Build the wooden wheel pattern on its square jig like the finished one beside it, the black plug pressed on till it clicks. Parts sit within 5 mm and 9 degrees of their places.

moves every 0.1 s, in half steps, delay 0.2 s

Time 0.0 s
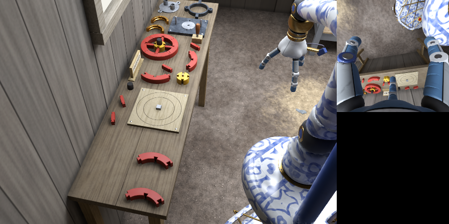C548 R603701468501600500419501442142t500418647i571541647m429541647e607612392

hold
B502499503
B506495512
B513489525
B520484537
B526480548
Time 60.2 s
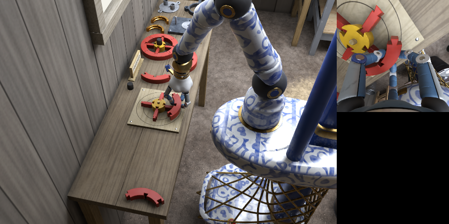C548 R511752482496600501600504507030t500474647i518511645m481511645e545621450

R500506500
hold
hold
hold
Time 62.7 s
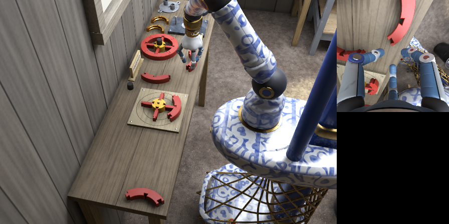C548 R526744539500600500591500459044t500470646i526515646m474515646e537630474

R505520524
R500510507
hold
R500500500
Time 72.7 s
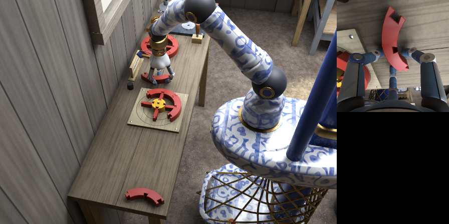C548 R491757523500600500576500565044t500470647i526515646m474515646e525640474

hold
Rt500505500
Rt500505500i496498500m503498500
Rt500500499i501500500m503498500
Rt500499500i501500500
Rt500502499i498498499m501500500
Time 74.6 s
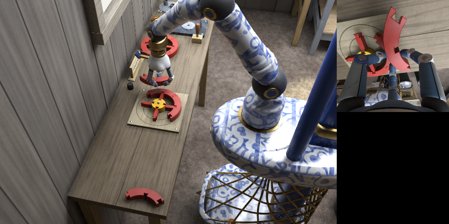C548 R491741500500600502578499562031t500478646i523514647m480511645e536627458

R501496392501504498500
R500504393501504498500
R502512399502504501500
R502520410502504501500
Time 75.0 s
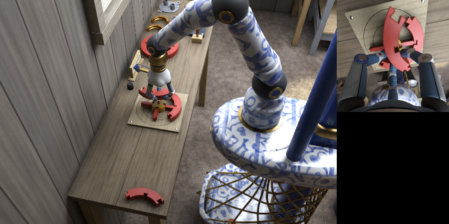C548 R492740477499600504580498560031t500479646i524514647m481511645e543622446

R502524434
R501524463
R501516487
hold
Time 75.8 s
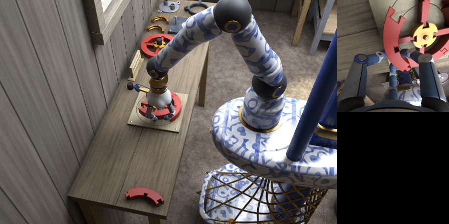C548 R492746460499600505582498558031t500479646i524514647m481511645e543623437

R498506499499502502500
R496512500500504504500
R497516501
R500516500
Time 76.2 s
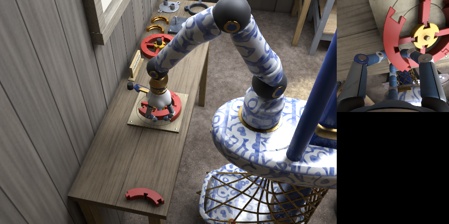C548 R491747460498600505582499557032t500479646i523514647m481512645e543623437

R500512500
R500508500499500502500
R500504500
hold
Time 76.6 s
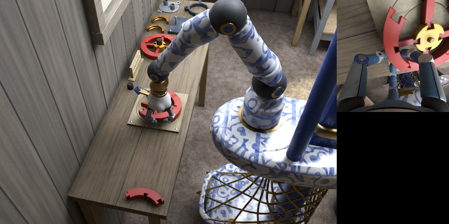C548 R491750460497600505583499556032t500479646i523514647m481512645e541625437

R500500500
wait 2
R500506500
R500514500
R499516502
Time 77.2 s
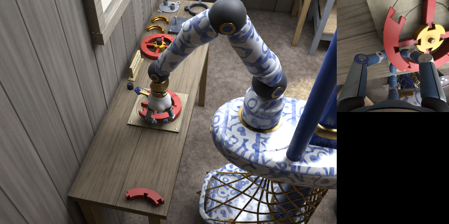C548 R491751460497600504583500557032t500479646i523514647m481512645e541625438

R501514503
R502510501
R500506500498498499500
R500502500i490493496m502500500
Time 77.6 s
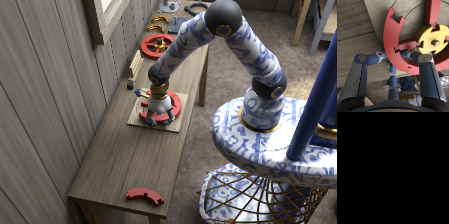C548 R491754460497600504583500556032t500479646i523514647m481512645e538626438

R500500500500500500500
hold
hold
hold
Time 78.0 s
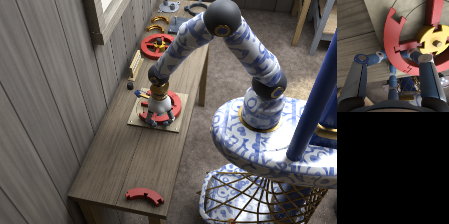C548 R491754460497600504582500557032t500479646i523514647m480511645e538627438

Rt500502499i495496498m502500500
Rt500501500i500499500m501500500
R500498500t500499500i501500500m499501500
R500494500t500498500i501501500m498501500
R500480500t500497500i502501500m497502500
R499466495500498500500t500497500m497502500
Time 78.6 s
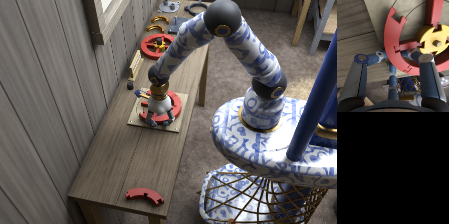C548 R491754460497600504582500557034t500478646i525515647m480511646e538627438

R493460468500488500500t500496500i503502500m497502500
R485460438499476497500t500496500i502501500
R480472404500462496500t500496500i500500499m498501500
R473484380499452497500i499498499
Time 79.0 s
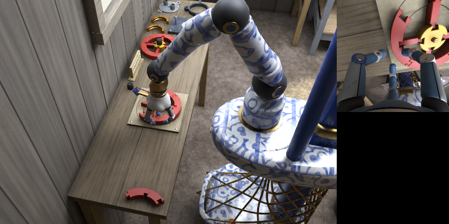C548 R490747455497600504579500562041t500474646i527516647m477513646e542624437

R472492367499448497500t500498500m498501501
R473496365498448496500i499499500
R472500367497446498500
R472504367497446498500
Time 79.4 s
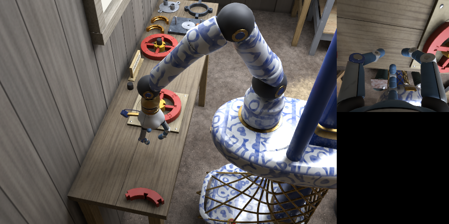C548 R484744430498600503553498585044t500470646i527515646m475514646e544624429

R472508370497448498500
R471512372497450498500
R476516391497458501500
R481520414497466501500
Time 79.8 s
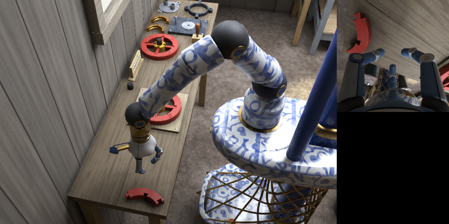C548 R478745402500600502517498599044t500470646i526515646m474515647e540631420

R489520447497478501500
R495516474497488501500
R496510491
hold
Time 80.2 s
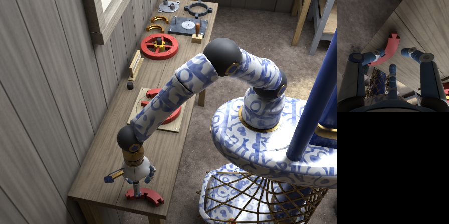C548 R475749386500600501495499600044t500470646i526515646m474515647e536638412

hold
hold
hold
R499512502
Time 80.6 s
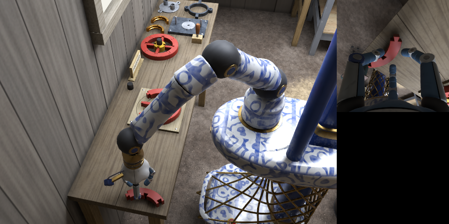C548 R474750385499600501494499600044t500470646i526515646m474515647e535639412

R498522503
R498530503e485514503
R500530504
R499524502
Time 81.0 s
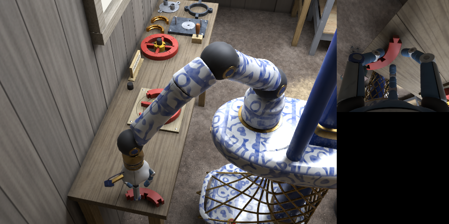C548 R474753386499600501494499600044t500470646i526515646m474515647e534640411

R500516500
hold
hold
hold
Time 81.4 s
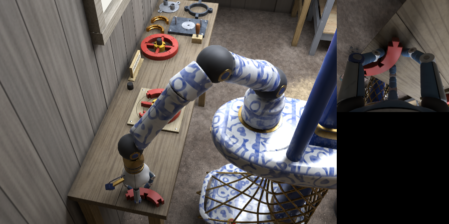C548 R474757386499600501494499600044t500470646i526515646m474515647e531643411

hold
R500500500t500502500i498499500m503499500
Rt500504500i496497500m505498500
Rt500504500
Rt500504500i496497500m504497500
Rt500499500i496498500m504497500
Rt500501500i499500500m501499500
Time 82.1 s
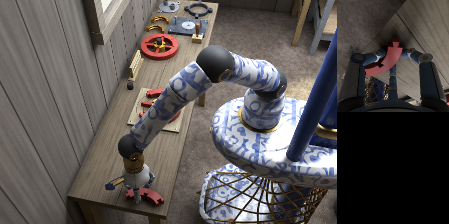C548 R474758386499600500494500600037t500473646i523513646m478514647e531643411

Rt500504499i496497498m505497498
Rt500509497i493495497m508495496
R501496503t500510497i491494496m510493495
R500482507500498500500t500510496i492494496m508493496
R499466518500492500500t500511496i493493496m505493497
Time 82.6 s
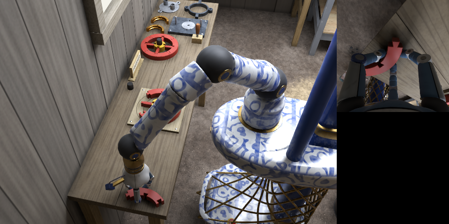C548 R474758386499600500494500600032t500474647i520512646m481512646e531643411

R498454543500478500500i495493497
R496448570499466497500t500510497i496492498
R492454593499456497500
R491464606501450498500m503492498
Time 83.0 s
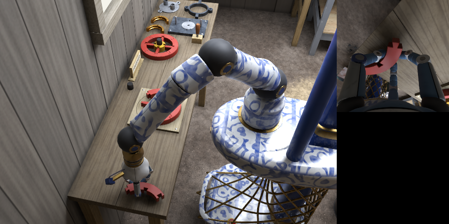C548 R474751390499600500486499599028t500474647i517512645m484512645e533639415

R493472610501446498500
R492478612499444497500t500511496i497492497m502492498
R491484613499444497500
R490488615499444497500
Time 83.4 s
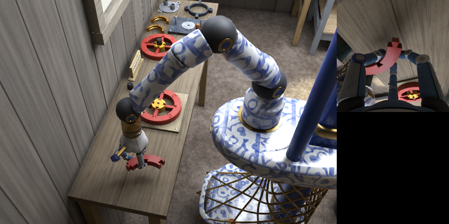C548 R472743412500600500453500588029t500473647i517511645m484511645e534631429

R493490614501444498500
R493494614501444498500i498492498m502493498
R491498613499444497500
R490500615499444497500
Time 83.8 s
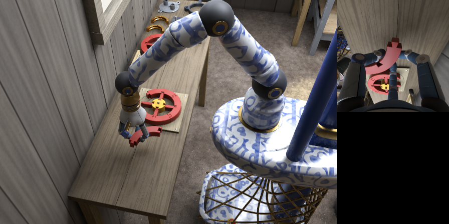C548 R471741436502600500421501562029t500473647i517511645m484510645e534629443

R492504616498444499500
R492508612498444499500t500512495i498492498m501493498
R492516600498450499500
R492518584500458500500
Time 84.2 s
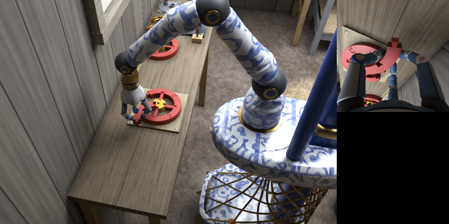C548 R469741460503600500403503525029t500473647i517511645m484510645e532630456

R498518555500472500500
R498516527500486500500
R499510509
hold
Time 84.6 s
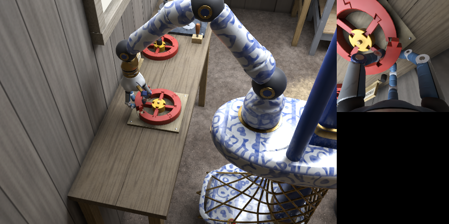C548 R468744478504600500400504495029t500473647i518511645m484510645e530633466

hold
hold
R500500500
R500500500
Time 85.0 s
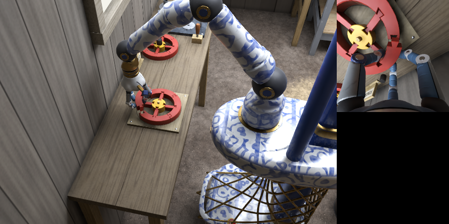C548 R468746479504600500400504493029t500473647i518511645m484510645e529634467

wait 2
R501502498503496499500
R501506498505492499500
R501510498504492498500
R501512498503492499500
R501514498
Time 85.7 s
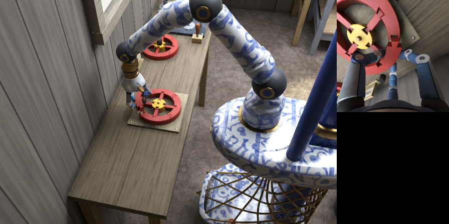C548 R468746479505600502401505490029t500473647i518511645m484510645e529634466

R501516498
R500514500
R500508500
R500504500
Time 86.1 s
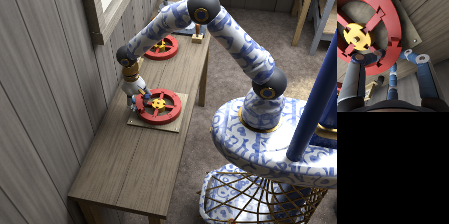C548 R468750479505600504401505487029t500473647i518511646m484511645e527636466

hold
hold
hold
hold
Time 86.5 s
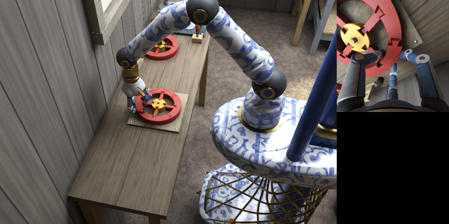C548 R468751479505600504401505487029t500473647i518511646m484511645e527636466

hold
R502502501
R502502501500502500500
hold
R502500501500502500500
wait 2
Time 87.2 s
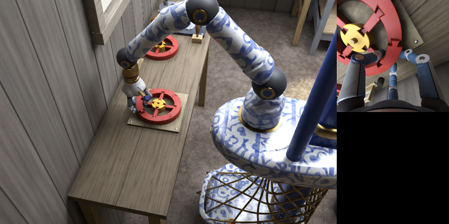C548 R468751479505600504401506488029t500473647i518511646m484511645e527636466

hold
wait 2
R500498500497500501500
R500498500496500502500
R500498500494500503500
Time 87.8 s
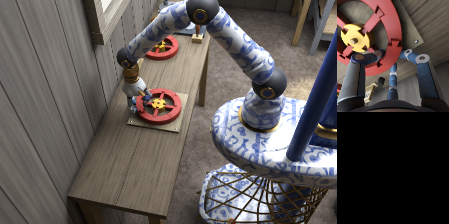C548 R469751479505600504401505488029t500473647i518511646m484511645e527636466

R500496500492498505500
hold
R501498503497500501500
R500500500497500501500
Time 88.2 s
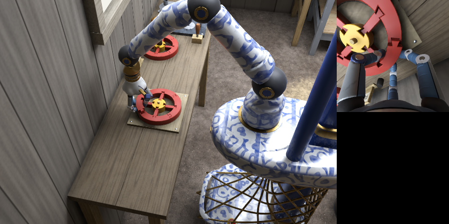C548 R468750479502600499401502487029t500473647i518511646m484511645e528636468

hold
hold
hold
hold
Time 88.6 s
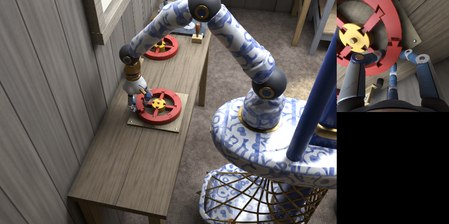C548 R468750479502600498401502487029t500473647i518511646m484511645e528636469

R500506500
R501514498
R501518498
R501516498502498501500
R500512500
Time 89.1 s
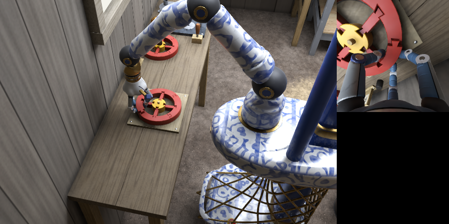C548 R468752479502600498401502487029t500473647i518511646m484511645e528636469

R500506500
R500502500
hold
hold
